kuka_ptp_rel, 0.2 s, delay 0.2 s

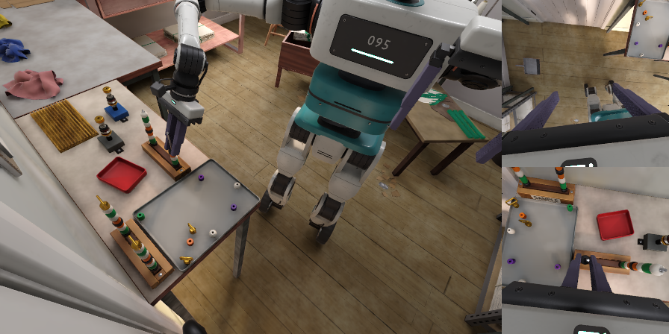R joints 79 78 -87 117 -115 71 58, 472 -393 108, 36 -10 -93, -25 -97 0, 21. L joints 131 38 -94 100 126 -104 66, 380 159 393, 0 0 -100, 0 -100 0, 128. Torso joints 394. Base. Camera 802 9 667, -56 -25 -79, -49 87 8

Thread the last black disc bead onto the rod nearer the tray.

R: PTP_REL {A1 0.03, A2 0.22, A3 0.08, A4 0.42, A5 0.02, A6 0.17, A7 0.15}
R: GRIP(31.0)
